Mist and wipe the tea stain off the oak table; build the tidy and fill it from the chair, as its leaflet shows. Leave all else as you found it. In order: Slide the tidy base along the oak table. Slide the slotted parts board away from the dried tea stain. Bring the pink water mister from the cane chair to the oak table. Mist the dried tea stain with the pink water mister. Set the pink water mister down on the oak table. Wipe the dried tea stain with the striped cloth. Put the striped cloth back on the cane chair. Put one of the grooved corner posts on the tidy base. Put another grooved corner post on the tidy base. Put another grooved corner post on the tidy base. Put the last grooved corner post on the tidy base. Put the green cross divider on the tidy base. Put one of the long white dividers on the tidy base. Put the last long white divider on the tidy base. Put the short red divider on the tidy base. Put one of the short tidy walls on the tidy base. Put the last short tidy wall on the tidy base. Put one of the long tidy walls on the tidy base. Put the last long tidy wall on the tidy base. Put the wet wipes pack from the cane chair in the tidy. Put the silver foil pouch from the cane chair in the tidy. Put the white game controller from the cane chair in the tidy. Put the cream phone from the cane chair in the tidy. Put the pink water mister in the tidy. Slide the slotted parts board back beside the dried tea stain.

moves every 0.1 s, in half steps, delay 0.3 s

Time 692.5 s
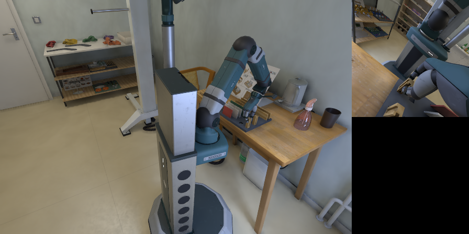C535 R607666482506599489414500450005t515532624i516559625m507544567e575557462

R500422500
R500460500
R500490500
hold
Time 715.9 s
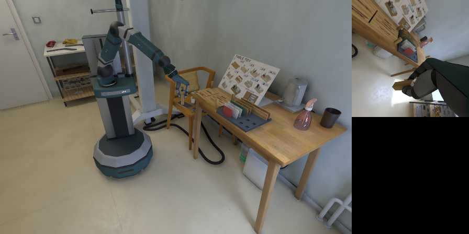C535 R510644517497596471600500491005t515532624i516559625m507545563e411555567

hold
hold
R520500536500492500500 B500500500
R541502574500484500500
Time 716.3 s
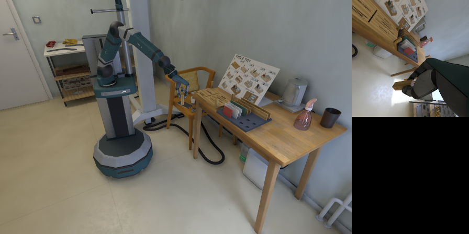C535 R510644517497596471600500490005t515532624i516559625m507545563e411555567

R553502593500480500500
R553502593500480498500
R551502593500480498500
R549502595500482500500
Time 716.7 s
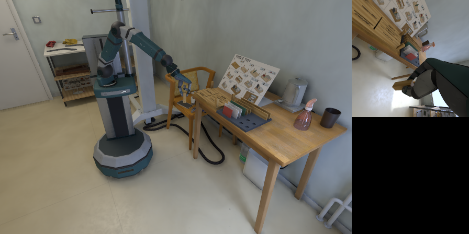C535 R515644526499595470600500497005t515532624i516559625m507545563e413555569

R545502597500482500500
R543502600500482498500
R541502602500482498500
R537502602500482498500
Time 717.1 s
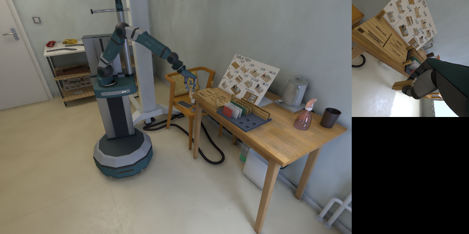C535 R526645545503595470599500511005t515532624i516559625m507545563e417557574

R533502604500482500500
R529502604500482500500
R527502606500482498500
R525502606500482498500
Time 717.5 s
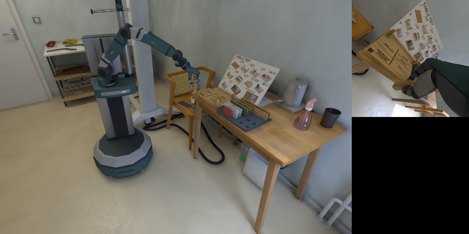C535 R534645565508595471597499524005t515532624i516559625m507545563e422559580

R525500606500482498500
R523502598500484500500
R513502564500490500500
R504500526
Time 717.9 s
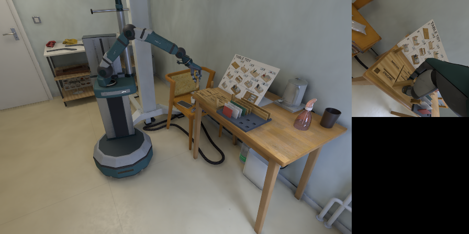C535 R540646589513595472592499538005t515532624i516559625m507545563e426562588

hold
hold
hold
hold
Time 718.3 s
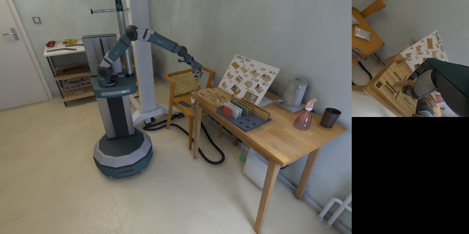C535 R542646597514595472591499542005t515532624i516559625m507545563e428564591

hold
R500498502
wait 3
R492520512500498500500
R486542524502498502500
R490560520
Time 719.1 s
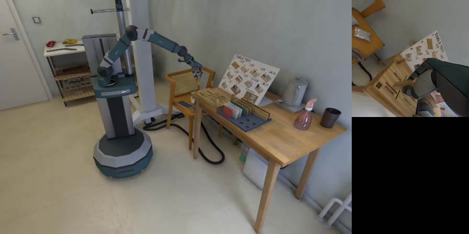C535 R542646597514595473591499542005t515532624i516559625m507545563e428564591

R496566508
R498558502
R498544502
R500524500
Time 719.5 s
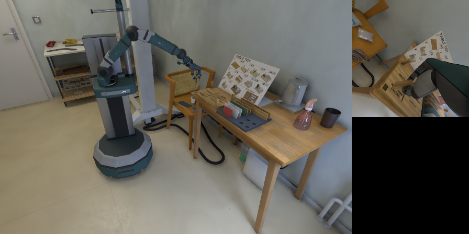C535 R541653601514595474590499543005t515532624i516559625m507545563e429565592

hold
hold
hold
R500502500
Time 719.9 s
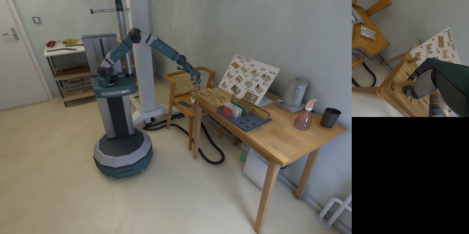C535 R540663601513596474590499543005t515532624i516559625m507545563e432568593

R500506500
R500508500500498498500
R498512500
R498514500500500500500
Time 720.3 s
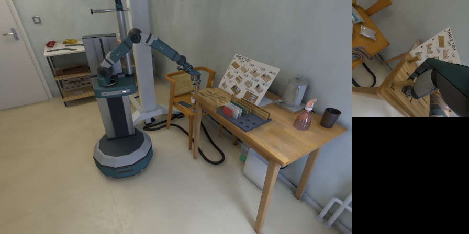C535 R541664601514595474590499543005t515532624i516559625m507545563e433569593

R500514500t502511497
R500508500
hold
hold
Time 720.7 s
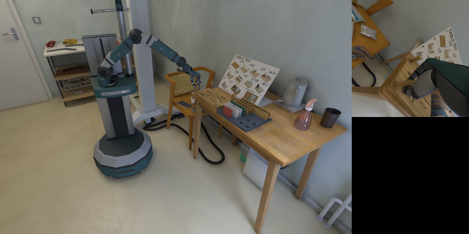C535 R541666601514595473590499544005t515532624i516559625m507545563e433569593

hold
R500502500t501508498i501492498
Rt500503499i500497499
R500502500t500499500i500501500
Rt500497500i500503500
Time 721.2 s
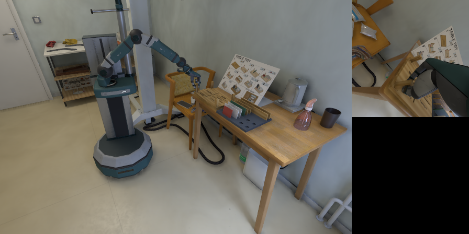C535 R541667601514595473590499544005t516532624i516559625m507545563e434570593

Rt500495500i499505500
Rt500492500i500509500m500498503
Rt500496500i500507500m500499503
Rm500499507
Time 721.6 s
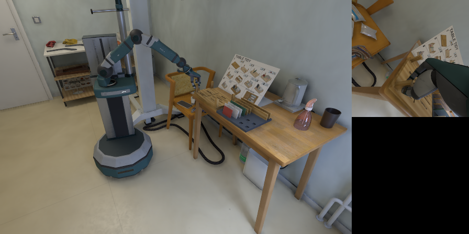C535 R541667601514595473590499544008t516530624i516561626m507545563e434570593

Rt500504500i500496500m500500509
R500486500t500506500i500494500
R500466500i500494500
R500442500t499505500i500495500
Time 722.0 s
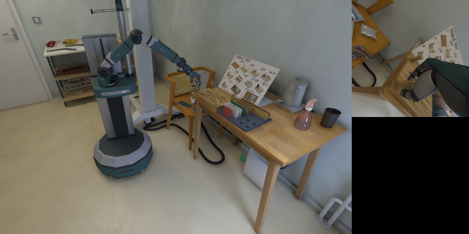C535 R541667601514595473590499544017t515525624i515569626m507544567e434570593

R498426500t500501500i500497499
R498438500t500505499i501493498m500500499
R500470500t500500499i500498500m499500500
Rt500504499i500496499
